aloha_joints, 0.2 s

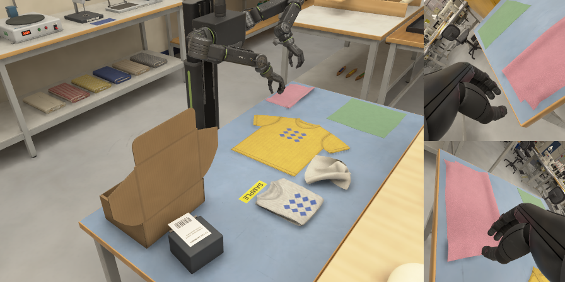R joints 111 49 -122 116 81 -33 22, 490 -112 64, 1 1 -100, 64 77 1, 19, tips 13 24 105, 18 55 106, 3 56 106, -10 56 102, -24 58 92. L joints 125 48 -128 136 58 -65 96, 444 153 102, 1 1 -100, -100 -1 -1, 20, tips 13 -23 104, 17 -55 105, 3 -56 105, -10 -56 102, -23 -58 92. Torso joints 615. Base. Camera 1368 -1589 882, -56 63 -55, 76 65 -4
[2.190, 0.832, -2.236, 2.376, 1.018, -1.143, 1.681, 0.25, 0.013, -0.023, 0.104, 0.017, -0.055, 0.105, 0.003, -0.056, 0.105, -0.010, -0.056, 0.102, -0.023, -0.058, 0.092, 1.938, 0.854, -2.137, 2.031, 1.418, -0.583, 0.382, 0.23, 0.013, 0.024, 0.105, 0.018, 0.055, 0.106, 0.003, 0.056, 0.106, -0.010, 0.056, 0.102, -0.024, 0.058, 0.092, 0.615, 0.000, 0.000, 0.000]

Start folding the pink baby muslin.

[2.141, 0.787, -2.232, 2.362, 0.968, -1.144, 1.732, 0.25, 0.013, -0.024, 0.104, 0.017, -0.055, 0.105, 0.003, -0.056, 0.105, -0.010, -0.056, 0.102, -0.023, -0.058, 0.092, 1.920, 0.859, -2.109, 2.116, 1.144, -0.684, 0.781, 0.24, 0.013, 0.024, 0.105, 0.018, 0.055, 0.106, 0.003, 0.056, 0.106, -0.010, 0.056, 0.102, -0.023, 0.058, 0.092, 0.616, 0.000, 0.000, 0.000]
